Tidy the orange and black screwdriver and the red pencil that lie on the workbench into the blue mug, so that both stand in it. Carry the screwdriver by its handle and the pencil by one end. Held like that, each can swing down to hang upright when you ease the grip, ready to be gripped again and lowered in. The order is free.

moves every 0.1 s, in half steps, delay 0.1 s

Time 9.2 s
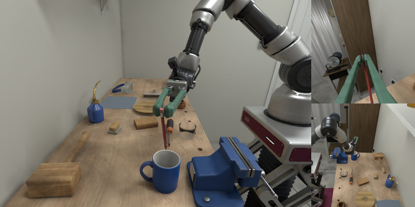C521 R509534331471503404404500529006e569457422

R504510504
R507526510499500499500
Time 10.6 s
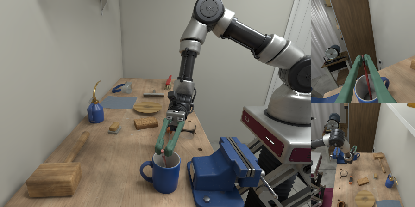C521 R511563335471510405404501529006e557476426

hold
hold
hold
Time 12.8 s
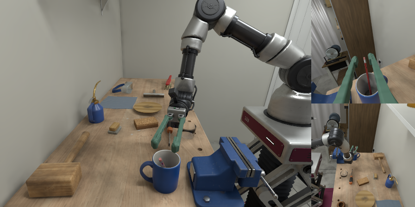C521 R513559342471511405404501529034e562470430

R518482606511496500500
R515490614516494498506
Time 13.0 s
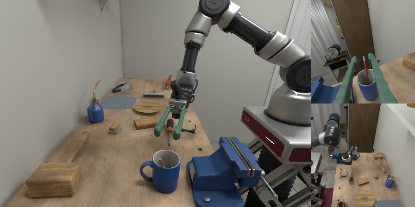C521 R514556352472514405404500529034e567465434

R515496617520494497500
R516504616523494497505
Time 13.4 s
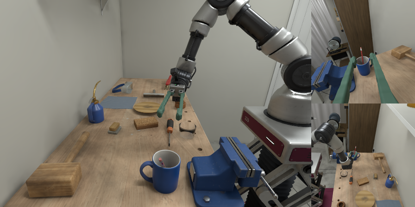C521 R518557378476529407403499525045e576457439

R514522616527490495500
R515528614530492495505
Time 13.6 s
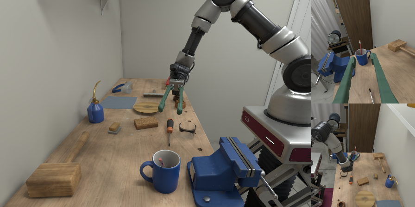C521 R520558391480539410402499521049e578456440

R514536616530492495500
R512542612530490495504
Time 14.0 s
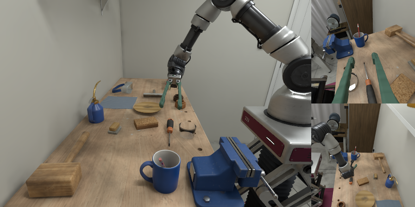C521 R523567416487558419401499515058e578458443

R510574579520494497500
R508578561516494498500
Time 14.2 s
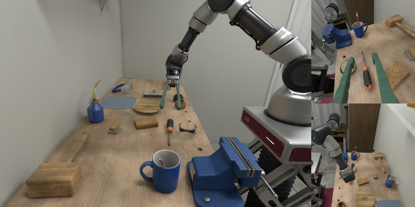C521 R524574425491565424401500512058e576463446

R505570535
R503550514
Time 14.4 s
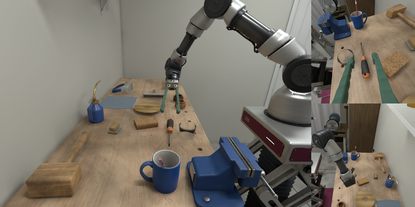C521 R524583431493568427400500510058e573468449

R506526503
hold
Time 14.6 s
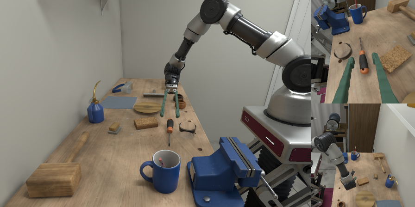C521 R525588432493568427400500510058e572471450

hold
hold
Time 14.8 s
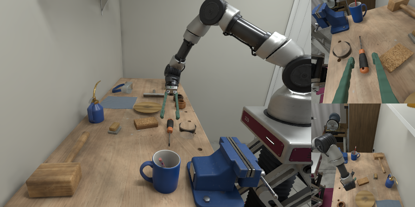C521 R525588432493568427400500510058e572470450

R506518500500500500490
R510536501
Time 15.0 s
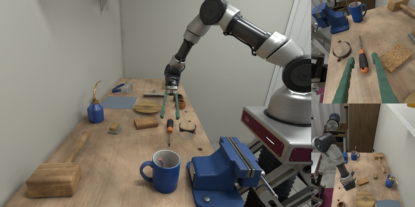C521 R525588432493568427400500510058e571471450

R509538503
R506528503
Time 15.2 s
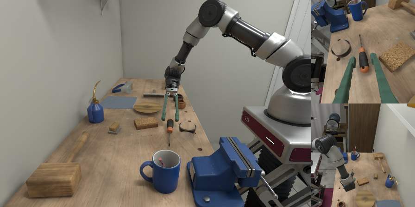C521 R526593432493568427400500510048e570475452

R504516499
hold
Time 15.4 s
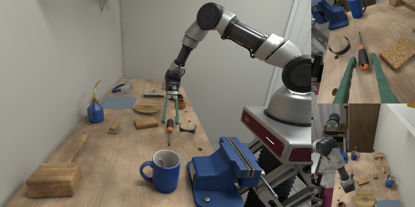C521 R526596432493568427400500509048e570476452

hold
R503498500501500501460
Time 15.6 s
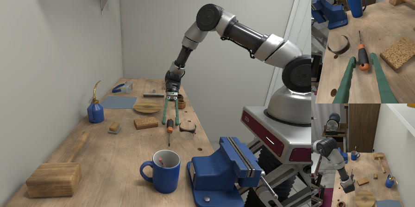C521 R526596432493568427400500510048e570476452

R503498500501500501460
R503498500500502500460
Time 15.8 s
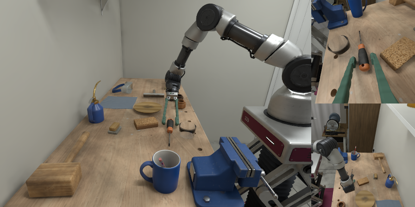C521 R526596432493568427400500510033e570476452

R503498500500500500490
R504498501500500500490
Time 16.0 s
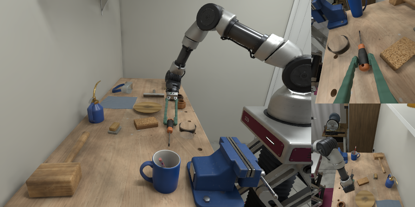C521 R526596432492568428401500510031e570476452

R503498500500500500490
hold
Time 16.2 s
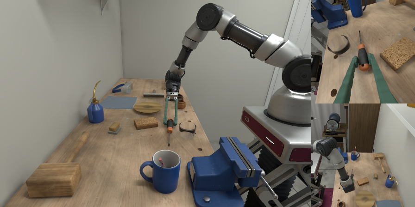C521 R526596432493569428401500510031e570476452

hold
hold
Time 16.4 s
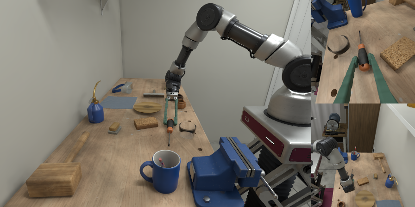C521 R526596432493569428400500510031e570476452

hold
R503474497500500500507
R503446494
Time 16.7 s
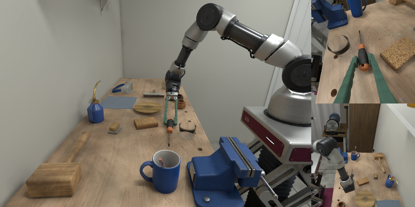C521 R526596432493569428400500510032e570474451

R503422489
R504406484
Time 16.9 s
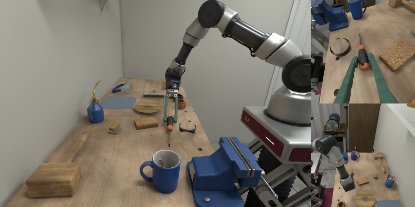C521 R526589431493569428401500510032e573468448

R502396480
R504390476
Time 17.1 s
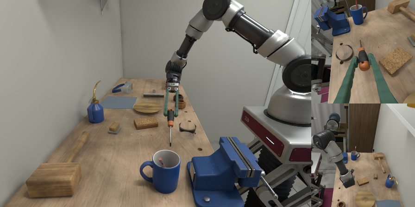C521 R526578429492569428401500510032e577460444

R504392470
R502394463501502499500
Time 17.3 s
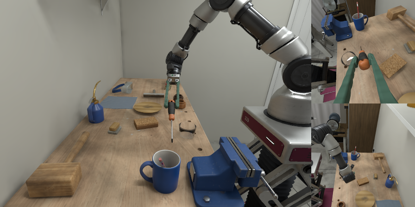C521 R526566426492569428401500510032e582452439

R500400453507508496500
R499404443514514494490
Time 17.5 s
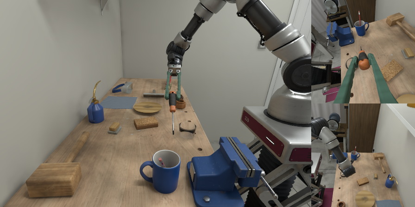C521 R525555422492571430401500512032e588445432

R499416432522520491500
R500428425529524490500
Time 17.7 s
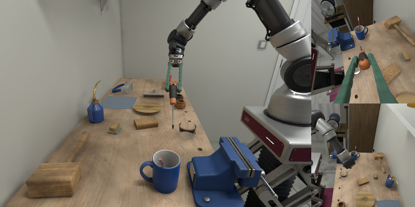C521 R525545415489576435402502519031e596437422

R501442418532526487500
R503454414534528485500
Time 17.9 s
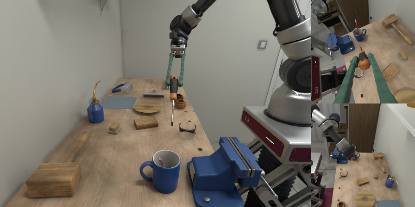C521 R524538407487583446404504528031e604431412

R501466407534530488500
R499474400532528489500
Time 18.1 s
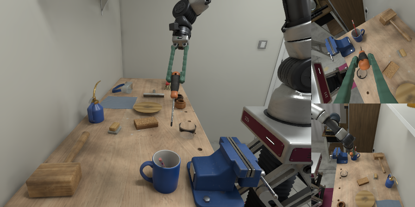C521 R524533397487590459408505539031e611428404

R501480392529526490500
R501486392524524490500
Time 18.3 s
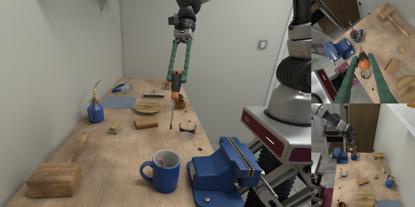C521 R523531386488595472413503548031e614427398

R502492397518518493500
R504496407511512494500
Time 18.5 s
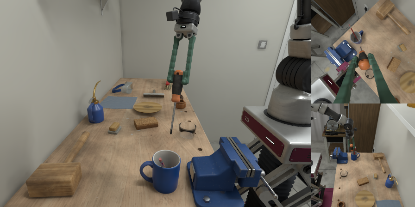C521 R523530375489598482417501556031e613428393

R503498428506506497500
R502498449
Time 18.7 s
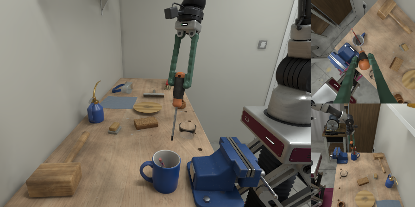C521 R522530365491599486419500558031e611428390

R504498473
R504498493499502501500
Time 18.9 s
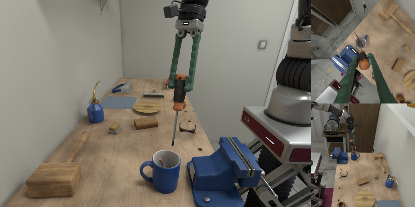C521 R522530360491599487419500559031e611429389

hold
hold
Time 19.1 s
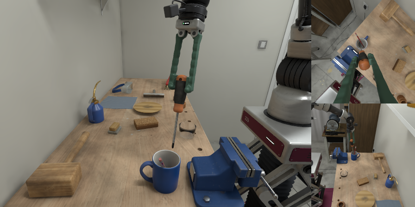C521 R522530360490599487419500559031e611429389

R503498500501500499500
hold
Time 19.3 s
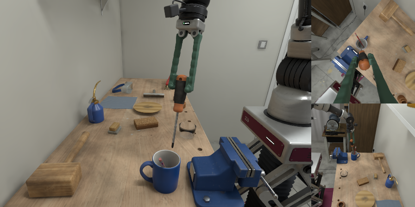C521 R522530360490599487419500559031e611429389

R496500496
R480500489500500503500
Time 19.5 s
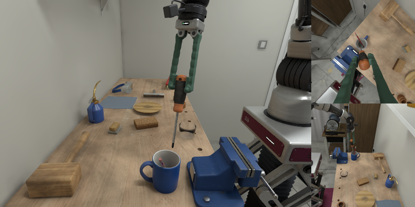C521 R522530360491599487419500559031e610429388

R473514482502502507500
R474534481503504508500
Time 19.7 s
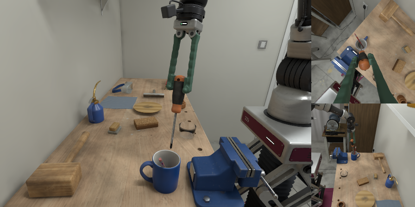C521 R519531359490599488420499559031e607430387

R484552485503504508500
R496568493500500506500
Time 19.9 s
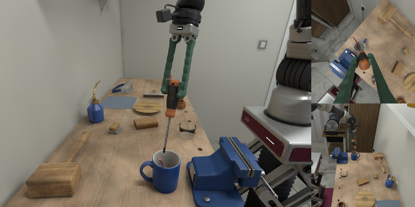C521 R516536357487599489421496561031e605432384

R504574501494500506500
R511572508489500509500
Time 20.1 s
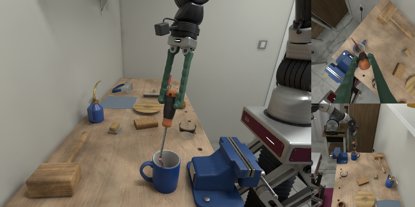C521 R515544356485598489420495560031e602433384

R516562510486500512500
R514552508487500510500
